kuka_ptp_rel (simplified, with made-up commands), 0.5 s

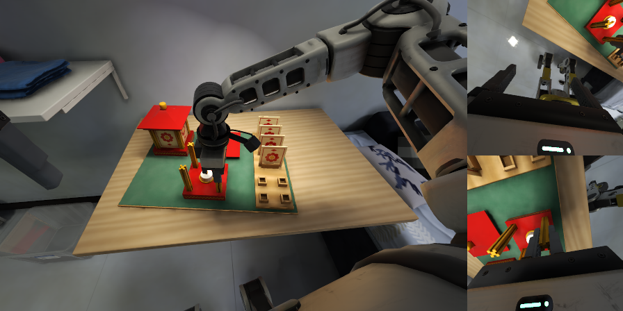R joints 105 27 -114 109 -82 70 10, 393 -80 873, 0 0 -100, -93 38 0, 16. L joints 133 54 -96 126 -52 98 -107, 287 186 1089, 0 0 -100, 0 -100 0, 110. Torso joints 360. Base. Head -19 46. Camera 116 -27 1235, 66 -23 -72, -33 -94 0

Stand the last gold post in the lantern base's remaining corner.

R: PTP_REL {A1 -0.79, A2 -0.23, A3 -0.46, A4 -0.17, A5 -0.88, A6 -0.63, A7 0.27}
R: GRIP(0.0)
